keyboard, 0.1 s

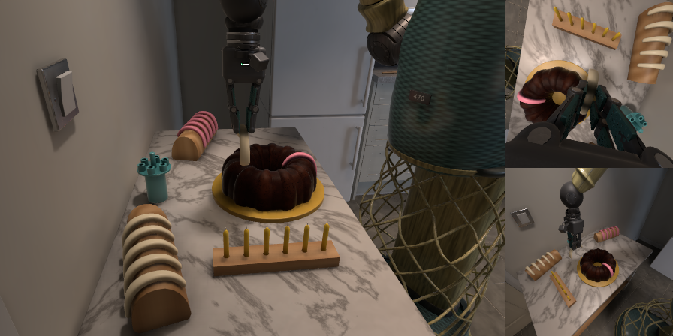R -16 231 652, 0 99 -10, -99 -2 -15, 17. Base. Camera 462, 1 46 89, 100 -2 0

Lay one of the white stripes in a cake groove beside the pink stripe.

> d20 f2 w11 q8 x4
